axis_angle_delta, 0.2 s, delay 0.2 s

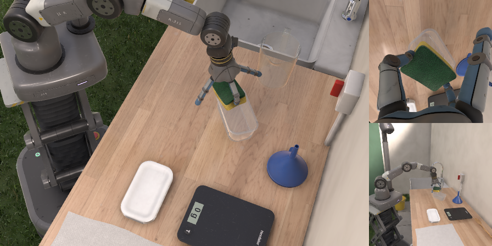R 365 455 124, 16 20 -97, 99 -2 16, 77, tips 0 -46 123, 95 0 110, 0 45 124, -95 0 110. Camera 1084 -30 1224, -50 25 -83, 39 92 3

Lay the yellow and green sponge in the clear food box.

position: 3.1 2.0 -1.0; rotation: 0.23 -0.25 -0.94 8.2; gripper: 6.2; thumb: 0.0 0.4 0.0; index: 0.0 0.0 0.0; middle: 0.0 -0.6 0.0; ring: 0.0 0.0 0.1
